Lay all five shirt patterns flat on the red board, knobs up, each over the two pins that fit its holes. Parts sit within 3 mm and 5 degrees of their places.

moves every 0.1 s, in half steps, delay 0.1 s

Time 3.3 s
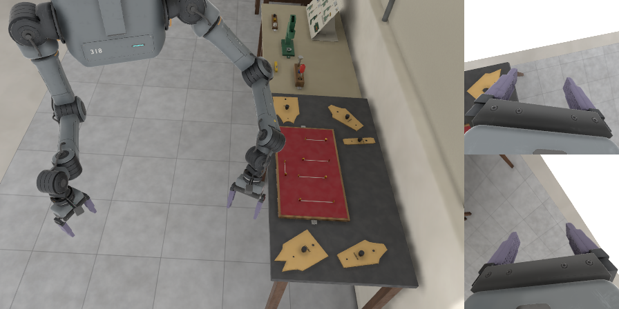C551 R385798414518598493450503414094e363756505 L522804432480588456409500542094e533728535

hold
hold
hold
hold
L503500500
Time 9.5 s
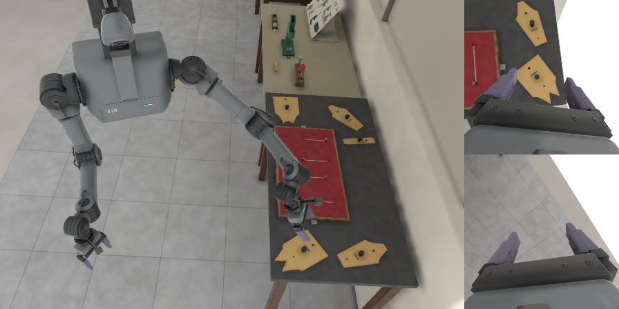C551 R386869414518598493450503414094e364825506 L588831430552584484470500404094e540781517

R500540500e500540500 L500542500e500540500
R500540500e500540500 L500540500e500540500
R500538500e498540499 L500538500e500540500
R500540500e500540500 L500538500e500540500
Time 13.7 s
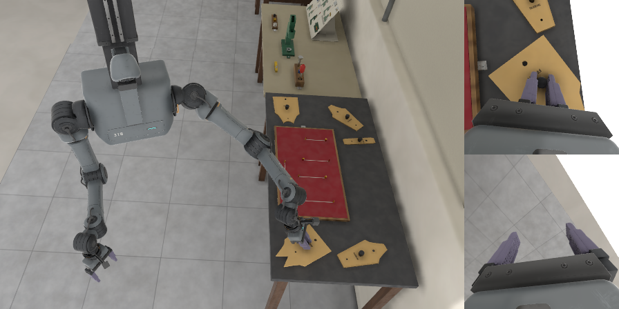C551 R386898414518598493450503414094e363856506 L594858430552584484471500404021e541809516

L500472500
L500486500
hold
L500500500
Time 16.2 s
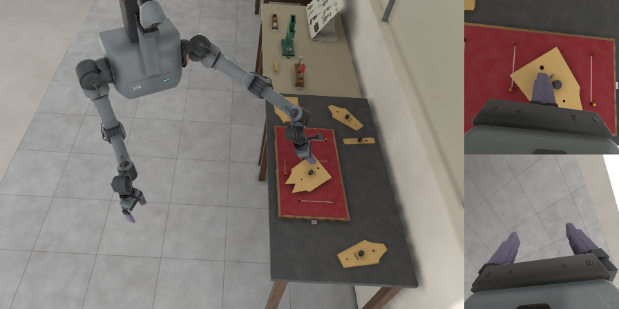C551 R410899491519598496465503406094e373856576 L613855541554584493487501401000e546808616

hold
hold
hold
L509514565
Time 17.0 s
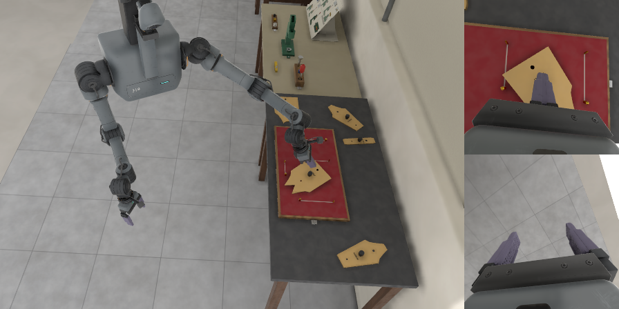C551 R407897479519598495463502407094e372856568 L611855525554584492485500401000e546808604

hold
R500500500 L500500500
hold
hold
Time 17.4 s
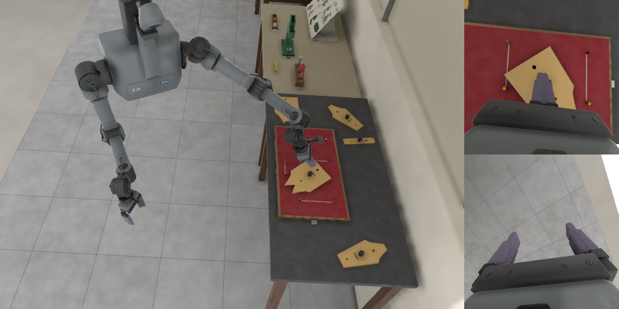C551 R407898480519598495463503407094e372856568 L611855527554584492485500401000e546808604

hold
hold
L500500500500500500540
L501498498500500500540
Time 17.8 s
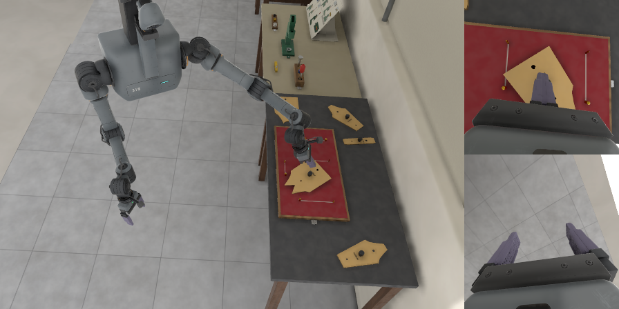C551 R407898481519598496463503407094e372856568 L611855527554584492485500401000e546808604

L500500500500500500540
L499500502500500500540
L500500500500500500540
L500500500500500500530
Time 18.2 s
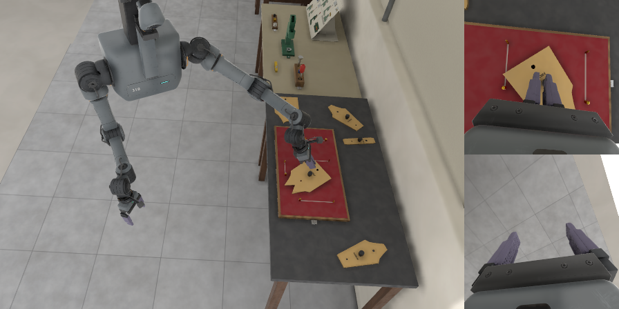C551 R407898481519598496463503407094e372856568 L611855527554584492485501401026e546808604

L500500500
hold
L497498498
L488496486507500500500
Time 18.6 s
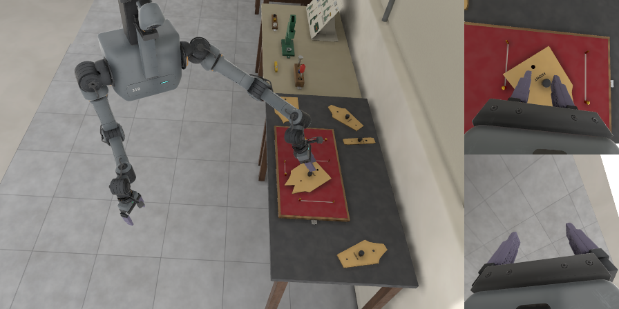C551 R407898481519598496463503407094e372856568 L611855527554584492485501401042e546808604

L480498476514500500500
L486520475517502500500
L499544484520502499500
R500500503 L509548497
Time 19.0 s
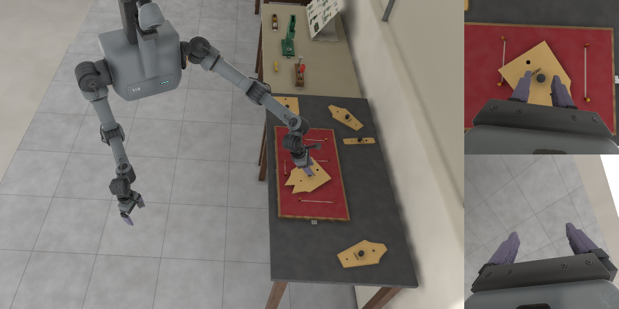C551 R407898481519598495463503407094e372856568 L608860523554584503484513402042e543806594

L512540501506500499500
L510528502
L507516500
hold
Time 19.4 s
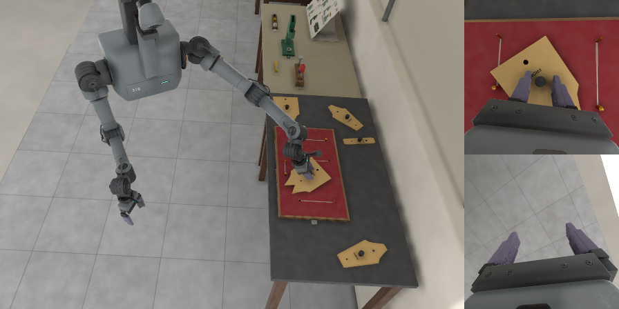C551 R407898481519598496463503407094e372856568 L610866523554584505485516402042e543806593

hold
hold
L500502500500500500460
L500502500500500500460
L500500500500500500460
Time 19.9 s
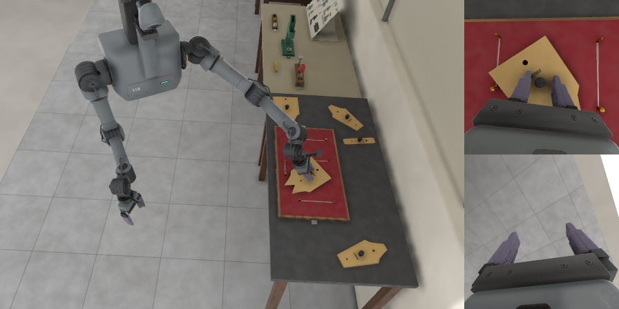C551 R407898481519598496463503407094e372856568 L610867523554584505484516402042e543806593

hold
L500500500500500500466
hold
hold
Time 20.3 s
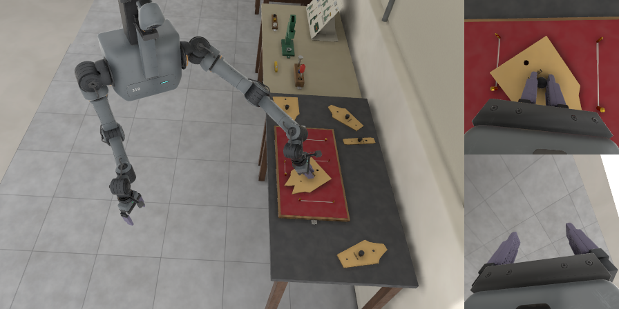C551 R407898481519598496463503407094e372856568 L611866523554584505484516402021e543806593

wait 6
L498500499
hold
L498500499
hold
hold
L500490500
L500478503500502500500
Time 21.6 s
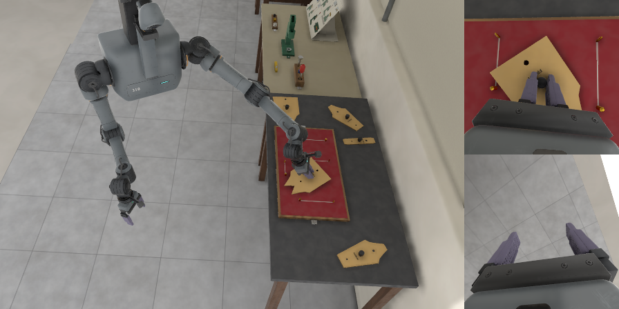C551 R407898481519598496463503407094e372856568 L610866523554584505484516402021e543806593

L508464520497508500500
L515454545496514502500
L522462569496522502500
L527474584494526501500
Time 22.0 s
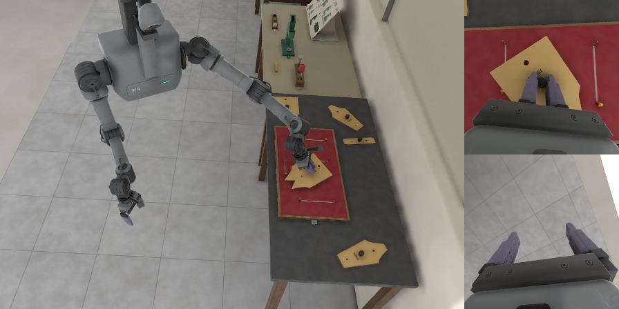C551 R407898481519598496463503407094e372856568 L612858529554584498476513404021e547805605

L526486592494528501500
L525492593493526503500
L525496593493526503500
L526498592493526503500
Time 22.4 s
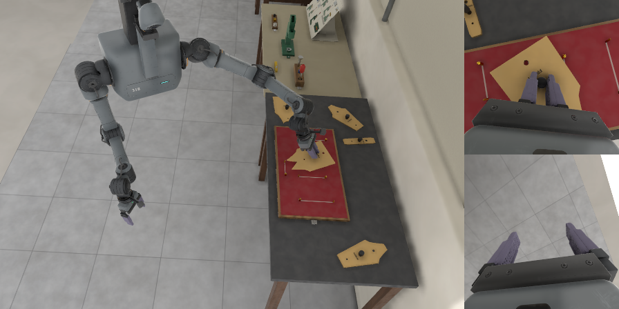C551 R407898481519598496463503407094e372856568 L618856549551584484457509410021e552800632

L526502592493526503500
L524504592493526503500
L525508590493528503500
L524514585495528504500
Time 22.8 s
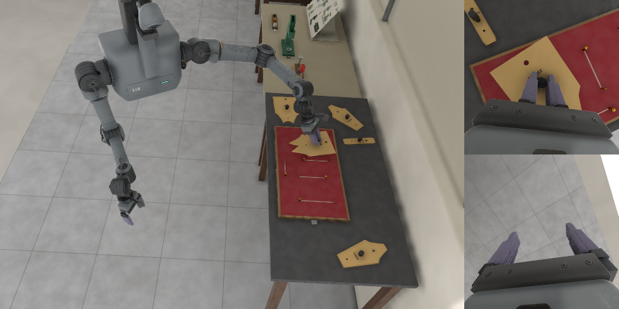C551 R407898481519598496463503407094e372856568 L623856570545584470440504420021e552781654

L518526569496524502500
L512534550496518502500
L505532528
L502520511500502500500
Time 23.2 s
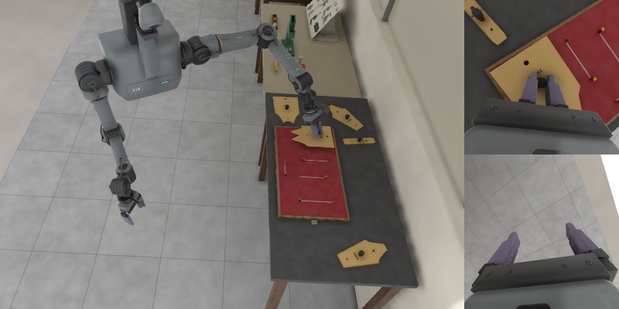C551 R407898481519598496463503407094e372856568 L627863584538584461427500431021e552768656

L500510503
hold
hold
hold
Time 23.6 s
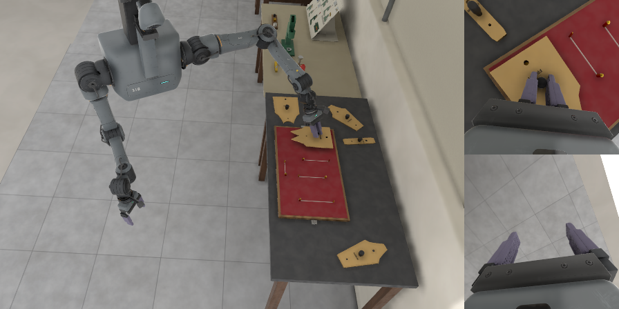C551 R407898481519598496463503407094e372856568 L627864584538584461427501431021e552769656

hold
L501504498
L503508500
L502510501
L502510501
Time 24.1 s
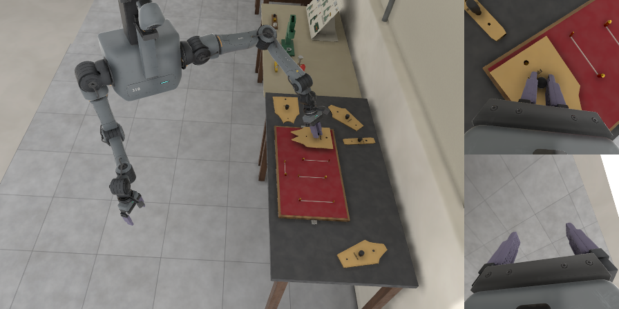C551 R407898481519598496463503407094e372856568 L627866584538584461427501431021e552772656

L500512500
L500512500
L500512500
L500510500
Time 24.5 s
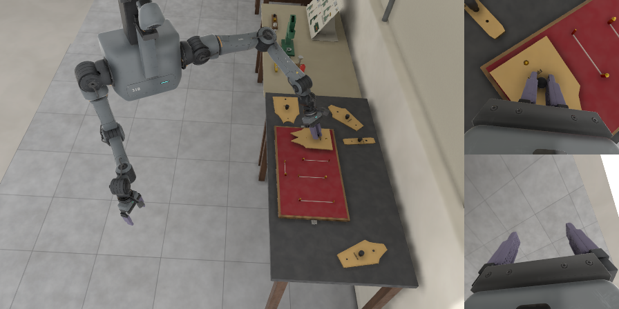C551 R407898481519598496463503407094e372856568 L627868584538584461427501431021e552775656

L500510500
L500510500
hold
hold
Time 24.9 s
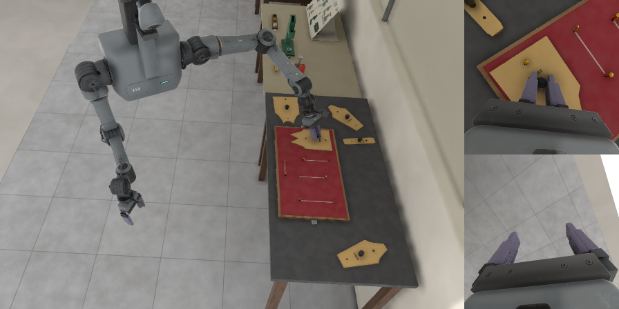C551 R407898481519598496463503407094e372856568 L627870584538584461427501431021e551776656

L500504500500500500511
hold
hold
hold
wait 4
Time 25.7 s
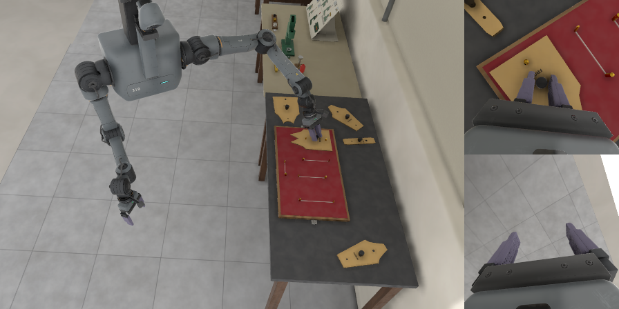C551 R407898481519598496463503407094e372856568 L627871584538584461427501431032e551777656

L500498500
L500490500
L498478503500500500510
L491460516500502500500
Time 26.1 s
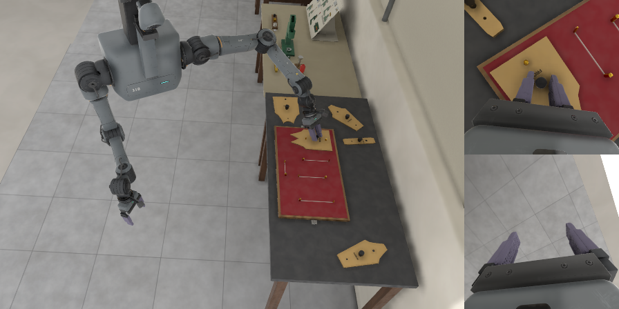C551 R407898481519598496463503407094e372856568 L627868584538584461427501431032e552773656

L482450533502504501500
L467454558502504504500
L454468580502502504500
L449480591502502504500
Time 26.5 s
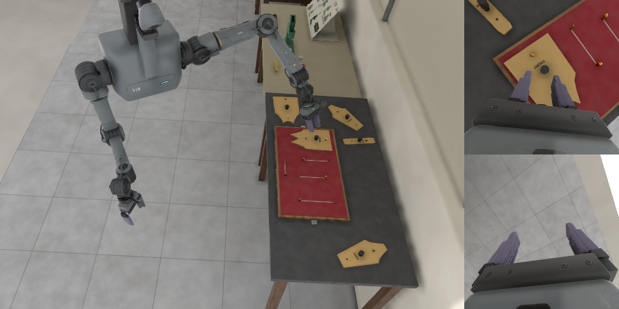C551 R407898481519598496463503407094e372856568 L620859596536585461426501433042e548749656

L447490590504504505500
L447496590504504505500
L448500588503504502500
L449502591503504502500
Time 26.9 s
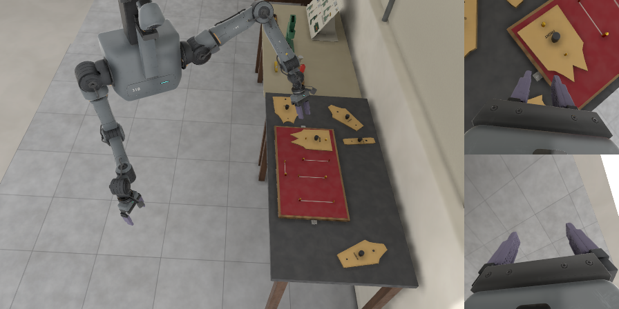C551 R407898481519598496463503407094e372856568 L608857616533587462424500435042e542736659

L447504590502504504500
L448504588502504504500
L451504588503504502500
L455506578503504502500
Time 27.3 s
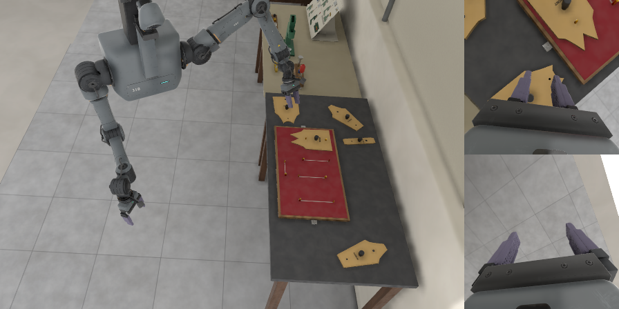C551 R407898481519598496463503407094e372856568 L597858636530588463422500437042e538731662

L462508566502504504500
L475512543
L487512522
L494508508
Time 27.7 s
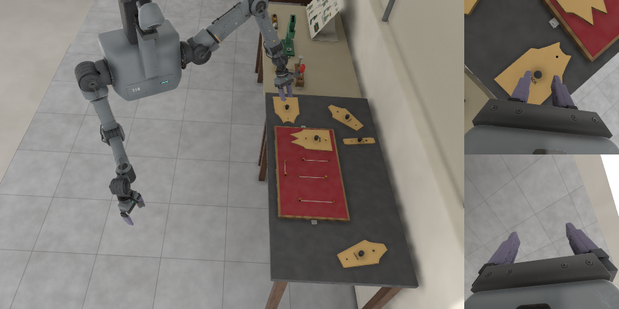C551 R407898481519598496463503407094e372856568 L591860647528589464421499438042e537731663

hold
hold
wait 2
L503510500
L507524497
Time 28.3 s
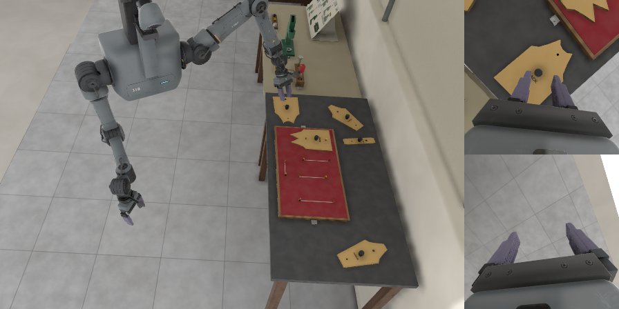C551 R407898481519598496463503407094e372856568 L591861647528589464421499438042e537732663

L512538494
L514548490501500498500
L512546489
L511540491
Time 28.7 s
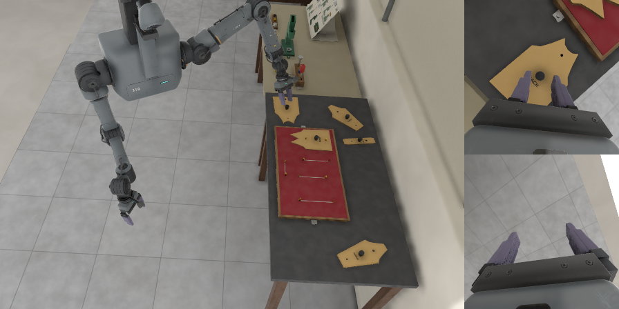C551 R407898481519598496463503407094e372856568 L594871645528589464421500439042e541740664

L507528493
L503516495502500501500
hold
hold
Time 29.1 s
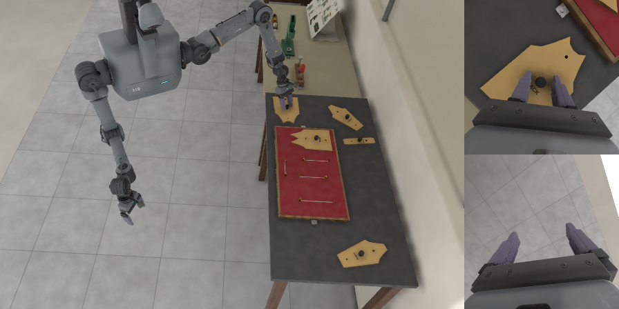C551 R407898481519598496463503407094e372856568 L595875644528589465421500439042e543744664

L500500500500500500460
L500500500500500500460
L500500500500500500460
hold
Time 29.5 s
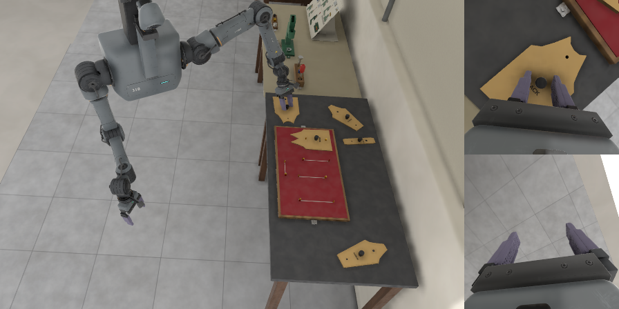C551 R407898481519598496463503407094e372856568 L595875644528589465421500439028e543744664

L500500500500500500472
hold
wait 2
L500490500
L500476500
